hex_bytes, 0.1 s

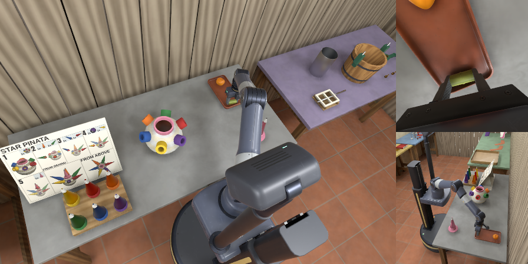R 357 1254 970, 1 100 0, 95 -1 31, 49. Base. Camera 1275, 10 86 51, 99 -12 0

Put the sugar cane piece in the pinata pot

7FD7F473F8017F97E3A00800800800
